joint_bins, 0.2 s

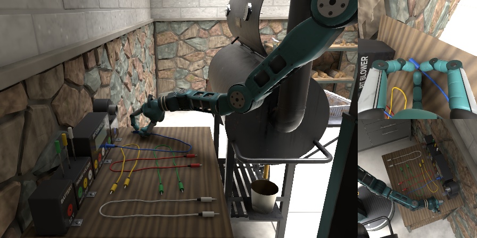R joints 51 34 49 75 -37 98, 568 -416 887, 57 -14 -81, -79 20 -58, 13, tips 0 -15 137, 13 8 136, -13 8 136. Torso joints 726. Base. Camera 493 626 1354, -8 -93 -37, -100 9 -2

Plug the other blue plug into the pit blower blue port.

128 129 125 131 129 125 10 128 130 128 127 127 128 129 127 128 128 128 128 128
